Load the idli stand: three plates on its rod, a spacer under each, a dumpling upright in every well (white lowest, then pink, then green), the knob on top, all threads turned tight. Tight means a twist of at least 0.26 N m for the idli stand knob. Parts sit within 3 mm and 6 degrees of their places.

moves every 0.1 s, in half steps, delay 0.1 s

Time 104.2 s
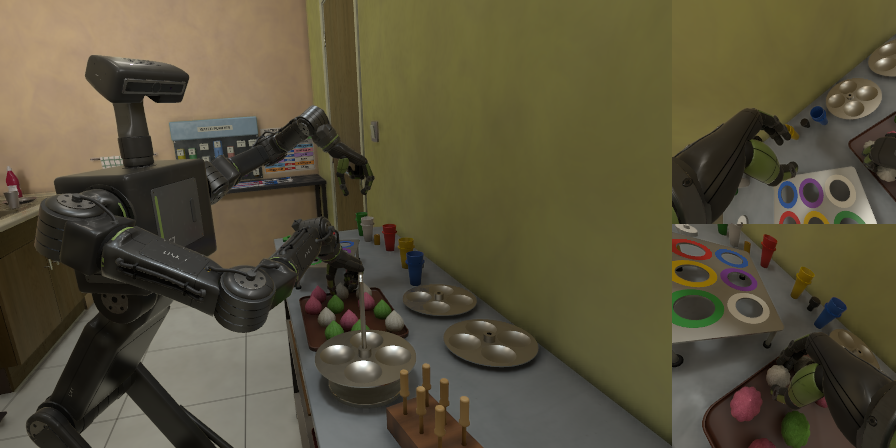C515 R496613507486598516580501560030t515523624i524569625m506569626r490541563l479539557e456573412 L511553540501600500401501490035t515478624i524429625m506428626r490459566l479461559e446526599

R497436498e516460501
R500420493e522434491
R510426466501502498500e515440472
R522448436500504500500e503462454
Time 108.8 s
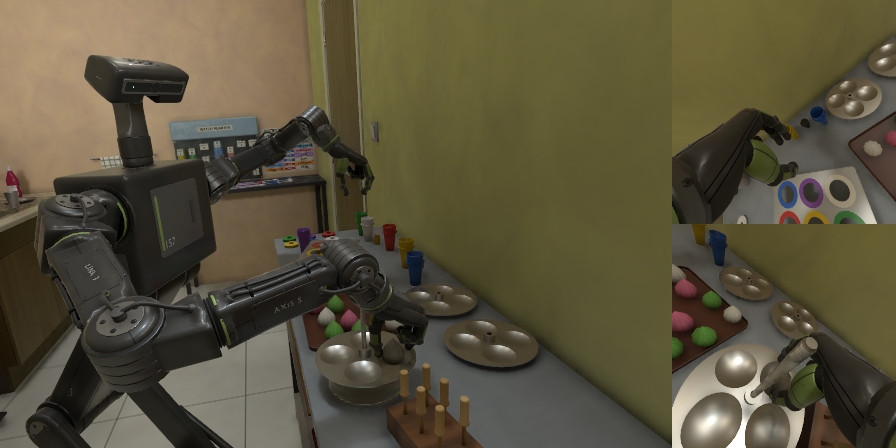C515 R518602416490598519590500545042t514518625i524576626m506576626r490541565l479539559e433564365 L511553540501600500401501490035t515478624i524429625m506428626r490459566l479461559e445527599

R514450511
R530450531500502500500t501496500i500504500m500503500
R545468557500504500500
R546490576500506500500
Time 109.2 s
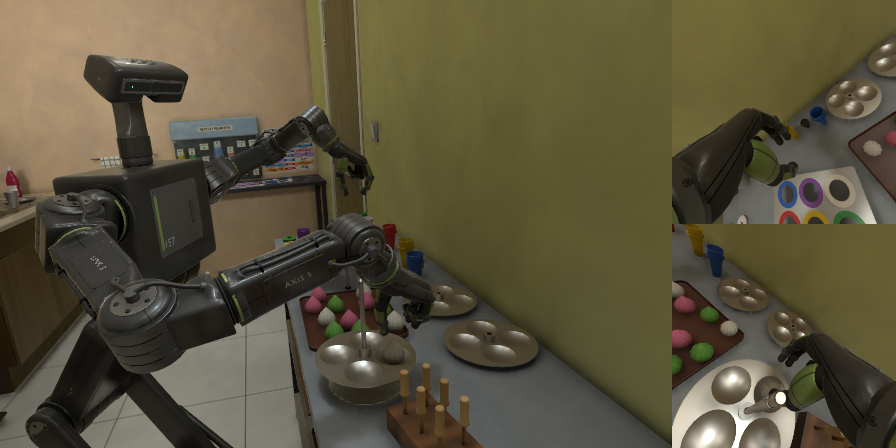C515 R523592420491598519590500544046t515517625i524578626m506578626r490541565l479539559e437559367 L511553540501600500401501490035t515478624i524429625m506428626r490459566l479461559e445527599

R522502592500506500500
R494502600500506500500
R478502602500506500500e523498531
R474502602500506500500
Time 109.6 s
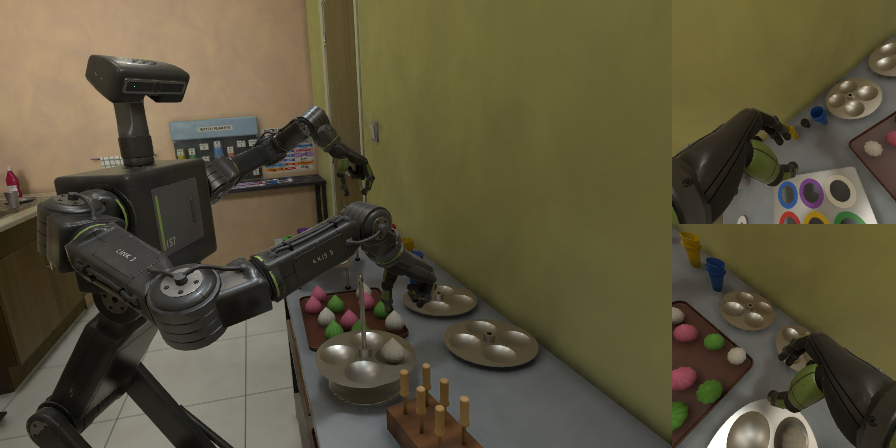C515 R526593441490598519592501540050t515515625i524579626m506579626r490541565l479539559e447559377 L511553540501600500401501490035t515478624i524429625m506428626r490459566l479461559e445527599

R472502601500506500500
R474504602501504498500
R474504602501504498500
R474502602500506500500
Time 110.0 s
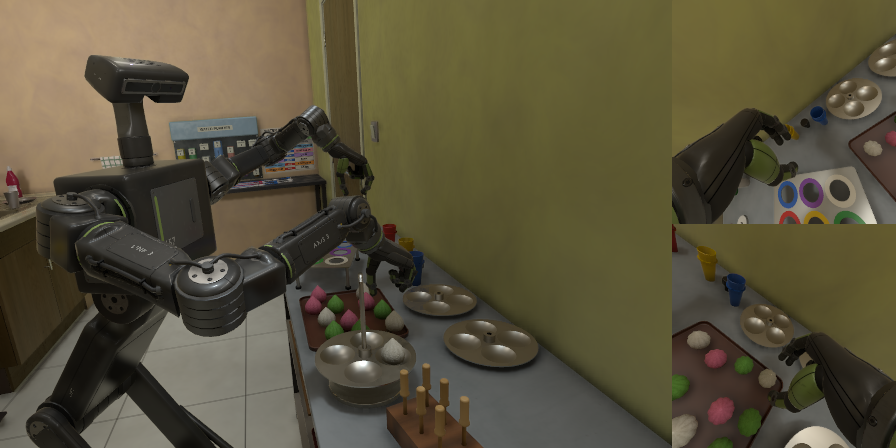C515 R521594463492598519593501536050t515515625i524579626m506579626r490541565l479539559e452560386 L511553540501600500401501490035t515478624i524429625m506428626r490459566l479461559e445527599

R474502602500506500500
R474502602500506500500
R474504602500506500500e524496574
R473506599500506500500
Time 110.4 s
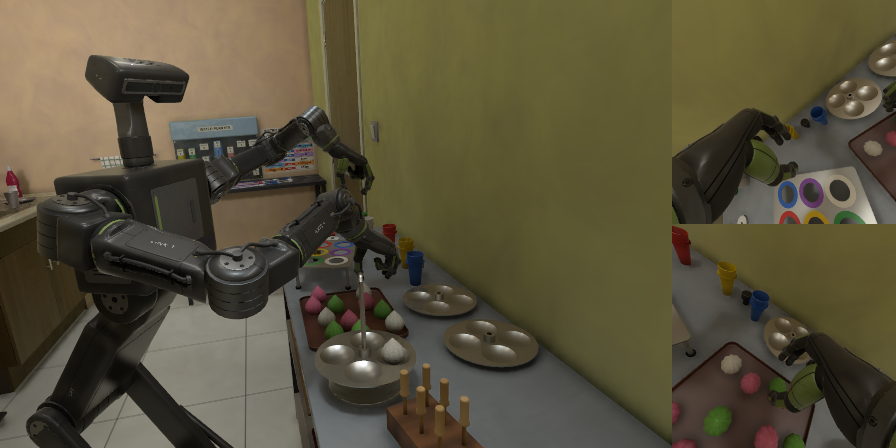C515 R516595485492598520595501532050t515515625i524579626m506579626r490541565l479539559e458561400 L511553540501600500401501490035t515478624i524429625m506428626r490459566l479461559e445526599

R476510591e518486573
R479518579501504498500e515474559
R487526546e510476537
R494530517e504492517
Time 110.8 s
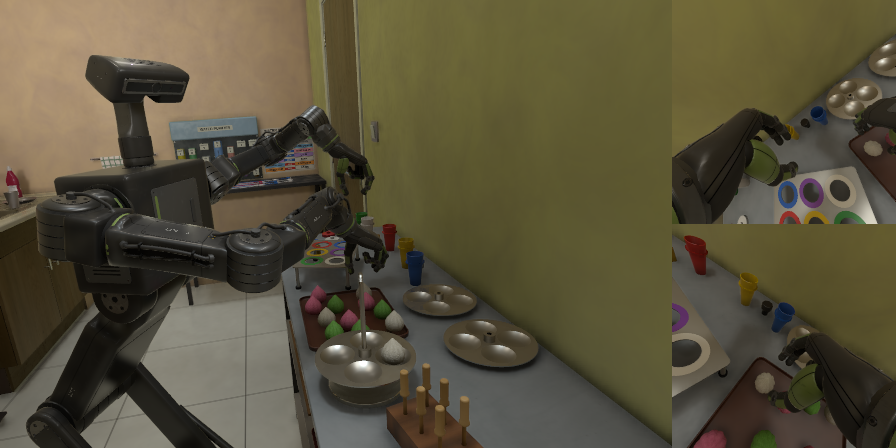C515 R511599504493598520596501529050t515515625i524579626m506579626r490541565l479539559e462557414 L511553540501600500401501490035t515478624i524429625m506428626r490459566l479461559e446526599

R497518501
hold
hold
hold
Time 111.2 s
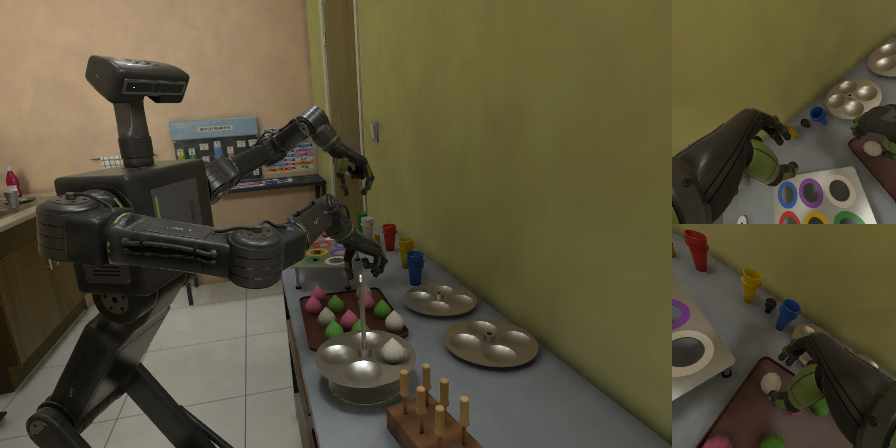C515 R511602505493598520596501529050t515515625i524579626m506579626r490541565l479539559e462556416 L511553540501600500401501490035t515478624i524429625m506428626r490459566l479461559e446526599

R497510498
R497524498500502500500
R498538496
R497544498
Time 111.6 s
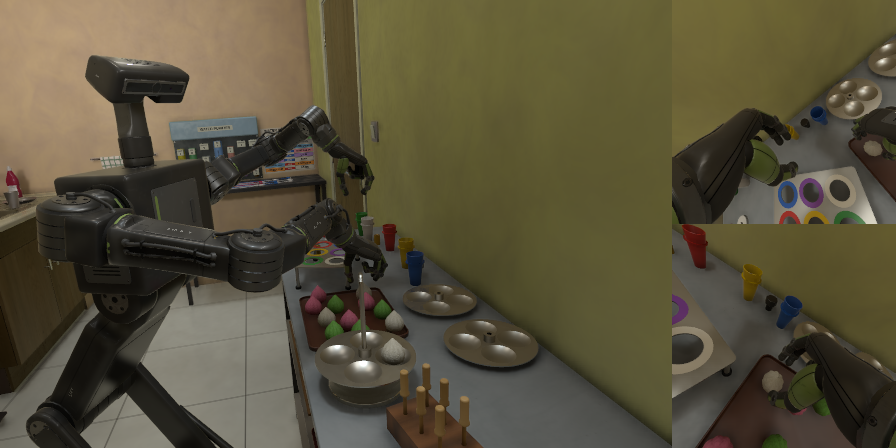C515 R511606505493598520596501528050t515515625i524579626m506579626r490541565l479539559e462558416 L511553540501600500401501490035t515478624i524429625m506428626r490459566l479461559e446526599

R498536499
R498524499
R498512499498500499500
hold
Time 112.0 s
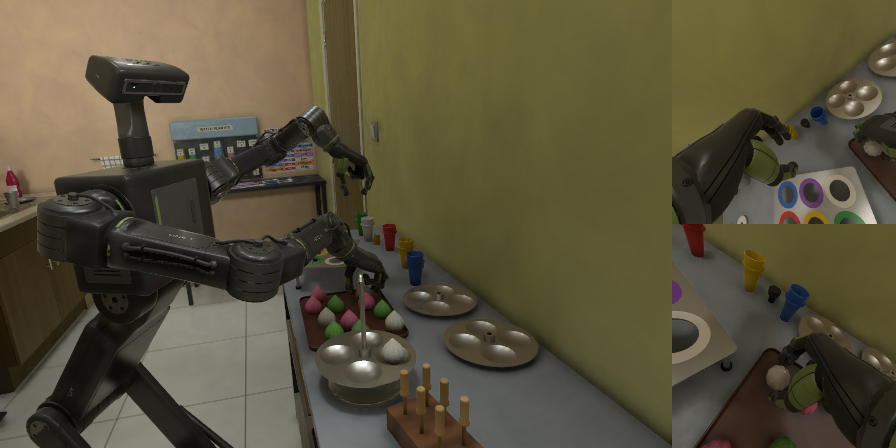C515 R511613505493598520596501528050t515515625i524579626m506579626r490541565l479539559e460563417 L511553540501600500401501490035t515478624i524429625m506428626r490459566l479461559e446526599

hold
R497496498t500507500i500495500m500494500
hold
Ri500494500m500494500
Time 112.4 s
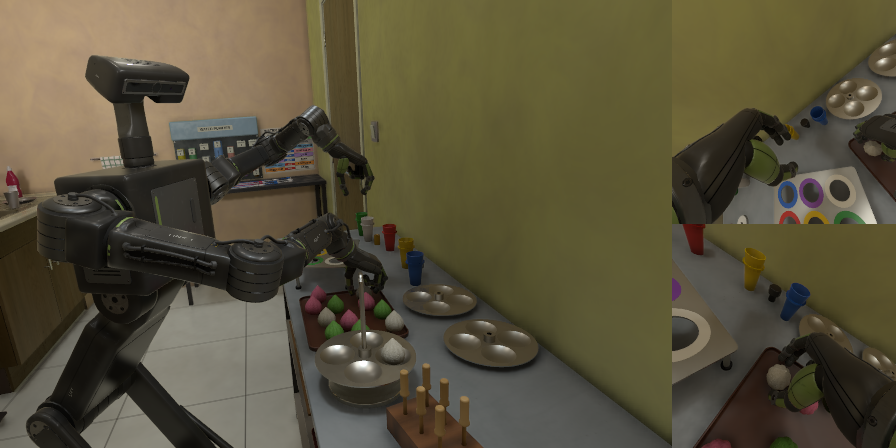C515 R511614505493598519596501528044t515518625i524577626m506576626r490541565l479539559e460563417 L511553540501600500401501490035t515478624i524429625m506428626r490459566l479461559e446526599

Rt500505500i500494500m500494500
Rt500505500i500494500m500494500
Rt500505500i500494500m500494500
Rt499500499i500494499m500499499
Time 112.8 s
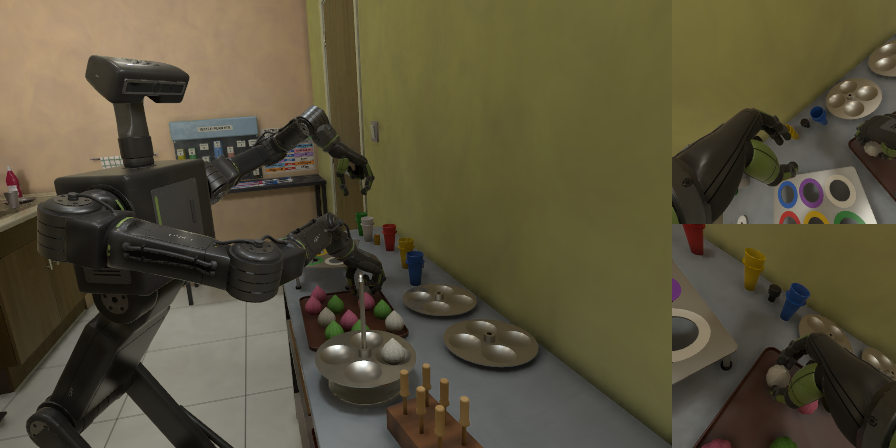C515 R511613505493598519596501528032t516523625i524570626m506570626r490541565l479539559e460563417 L511553540501600500401501490035t515478624i524429625m506428626r490459566l479461559e446526599

Rt500503499i500498500m500497499
Rt500506499m500497499r500500499l500500499
Rr500500498
Ri499499499l500500498
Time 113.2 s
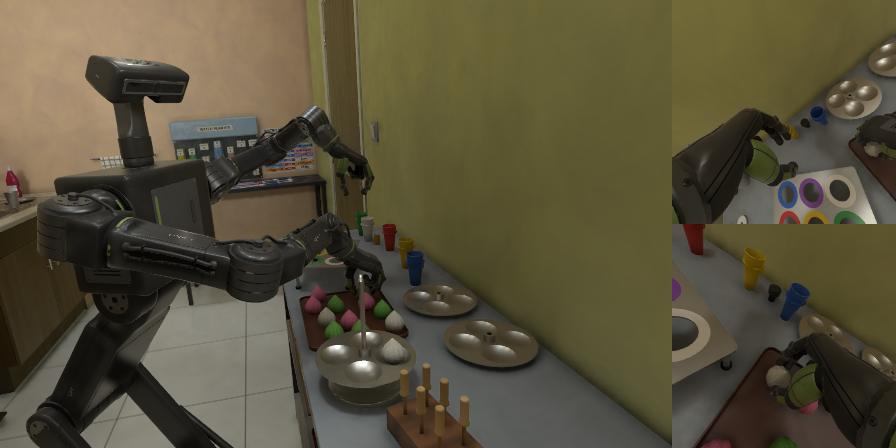C515 R511614505493598519596501528031t515523625i524568626m506569626r490541565l478539559e460563417 L511553540501600500401501490035t515478624i524429625m506428626r490459566l479461559e446526599

Ri499498499r500500498
hold
R498494499
R498480499
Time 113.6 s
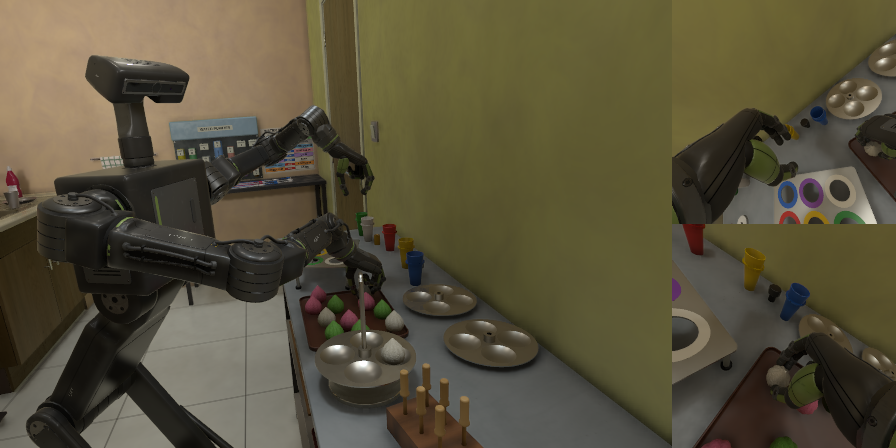C515 R511614505493598519596501528030t515523625i524568625m506569626r490541563l478539557e460563417 L511553540501600500401501490035t515478624i524429625m506428626r490459566l479461559e446526599

R498460499
R497434498
R495416492500504500500e510450495
R484426462500514500500e505450465
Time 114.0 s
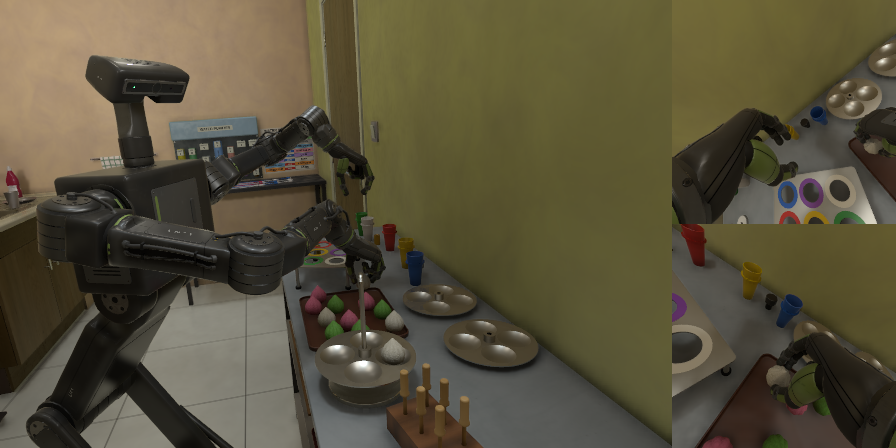C515 R511603505494598519596501528029t515524625i523568625m506569626r490541563l478539557e461559416 L511553540501600500401501490035t515478624i524429625m506428626r490459566l479461559e446526599

R471450430501524498500e497460437
R461474407500530500500
R458490398500534500500
R456498394500534500500
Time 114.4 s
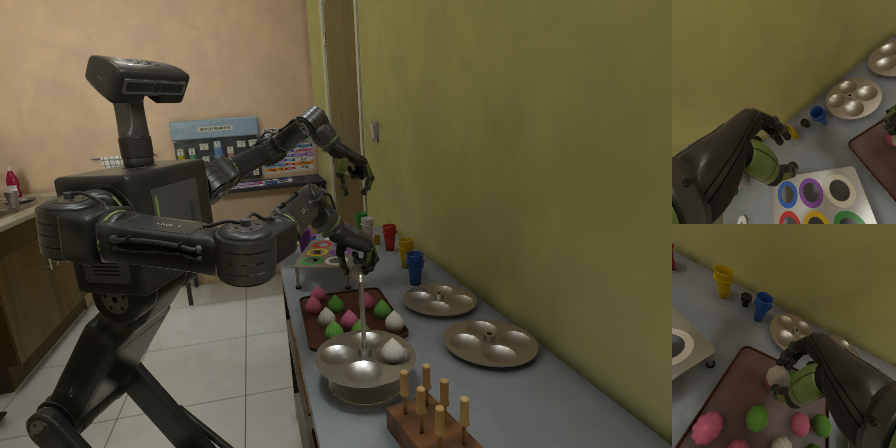C515 R506594489498598520600500509029t515524625i523568625m506569626r490541563l478539557e461551405 L511553540501600500401501490035t515478624i524429625m506428626r490459566l479461559e446526599

R456498394500534500500e471500425
R456498397499534502500
R456498397499536502500
R457498395500536500500e460500432
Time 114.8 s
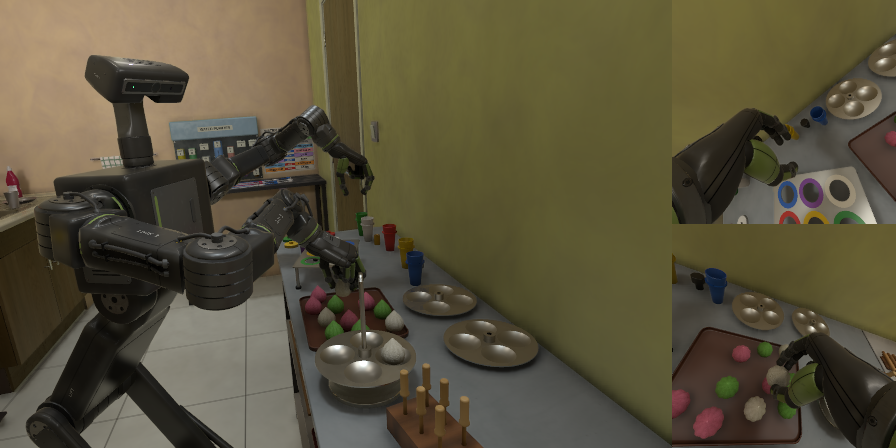C515 R497594467503598520599500484029t515524625i523568625m506569626r490541563l478539557e455551388 L511553540501600500401501490035t515478624i524429625m506428626r490459566l479461559e445526599

R457498395500536500500e456488430
R456500394499534502500e453484432
R457500395499534502500e448492436
R467498394499536502500e444496439
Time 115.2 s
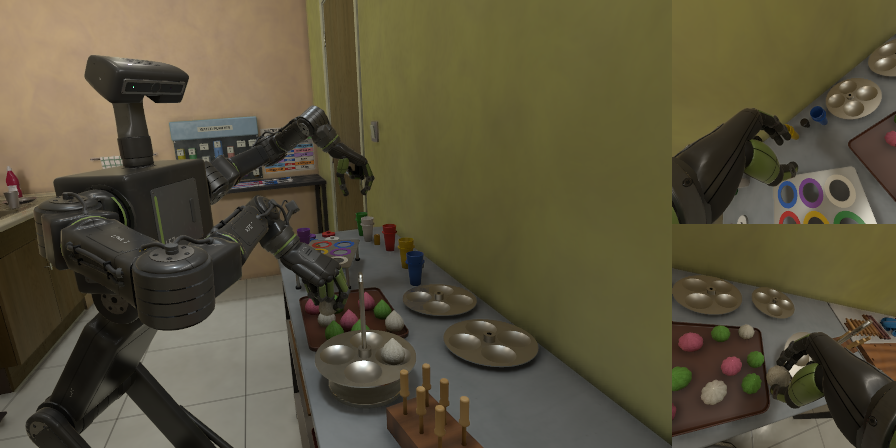C515 R488594445508598519591500459029t515524625i523568625m506568626r490541563l478539557e445550373 L511553540501600500401501490035t515478624i524429625m506428626r490459566l479461559e445527599

R482498397500536500500e445498449
R514500407500534500500e459498464
R537500422500530500500e475496480
R537508448499522502500
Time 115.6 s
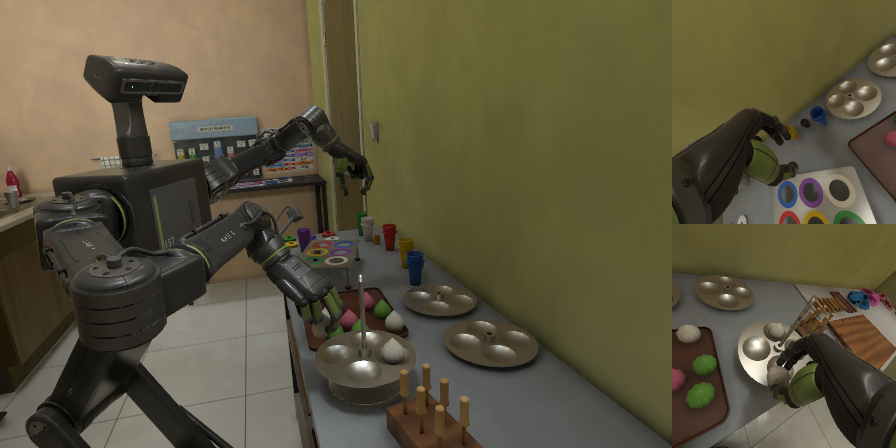C515 R488594424513598516578500437029t515524625i523568625m506568626r490541563l478539557e434549361 L511553540501600500401501490035t515478624i524429625m506428626r490459566l479461559e445527599

R521516473500512500500
R506514490
hold
hold
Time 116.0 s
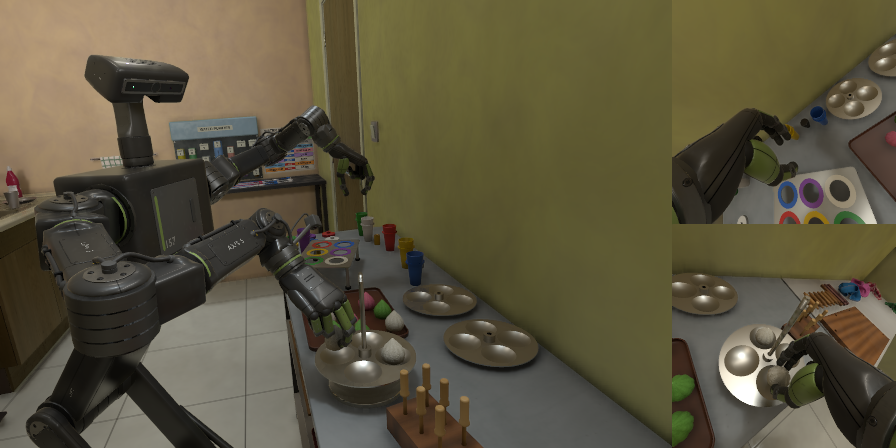C515 R493596419514598515572501431028t515524625i523568625m506568626r490541563l478539557e432550360 L511553540501600500401501490035t515478624i524429625m506428626r490459566l479461559e445527599

hold
R500508500
R501516503
R499520502499500502500
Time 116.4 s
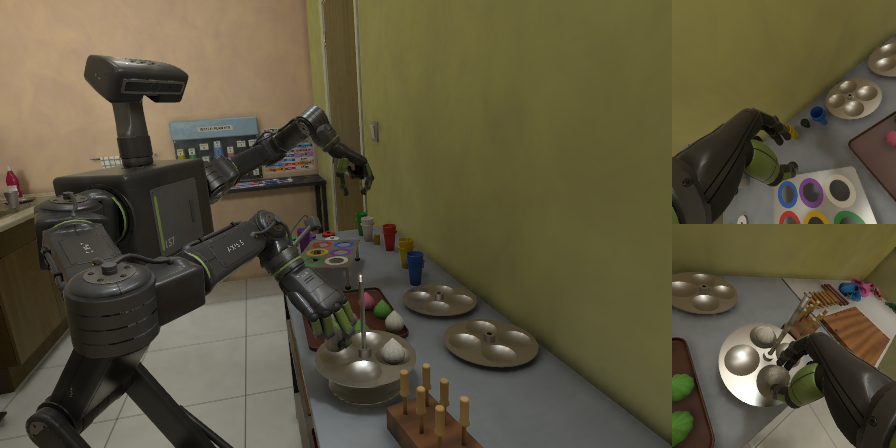C515 R493598419514598515573500431028t515525625i523568625m506568626r490541563l478539557e432551360 L511553540501600500401501490035t515478624i524429625m506428626r490459566l479461559e445527599

R498518499
R498514499
R498512499t500503499i500499500
Rt500501500m500499500
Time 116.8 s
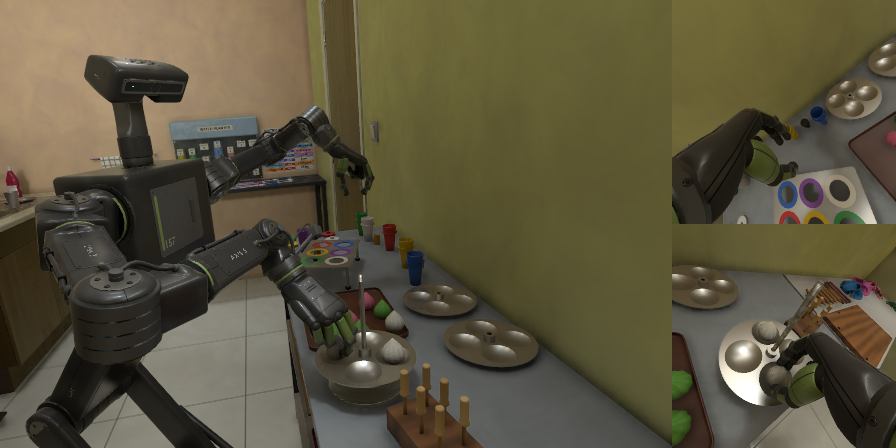C515 R493602419513598515573501431028t515525625i523568625m506568626r490541563l478539557e433553361 L511553540501600500401501490035t515478624i524429625m506428626r490459566l479461559e445527599

Rt500499500i500501500m500501500
R497498501t500496500i500503500m500504500
Rt500495500i500506500m500506500
Rt500494500i500507500m500507500r500500502l500500501
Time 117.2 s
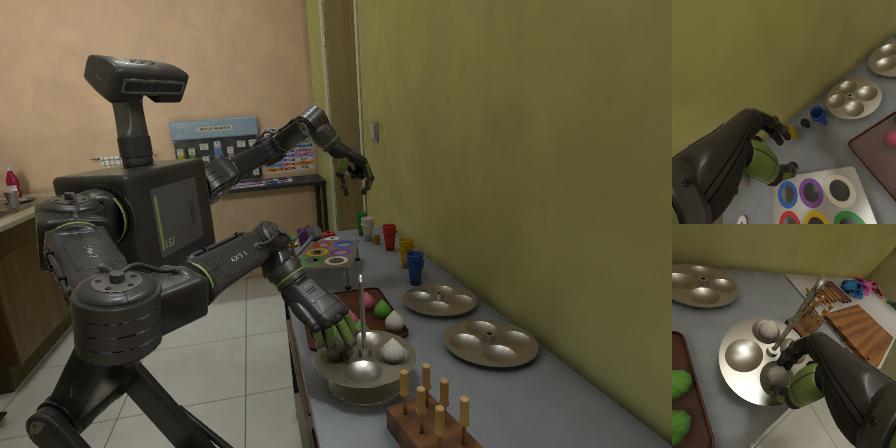C515 R493602419513598515573501431033t515522625i523570625m506571626r490541563l478539557e433553361 L511553540501600500401501490035t515478624i524429625m506428626r490459566l479461559e445527599

Rl500500502
Rt500498500m500502499
Rr500500502
Rl501500501
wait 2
R498482499
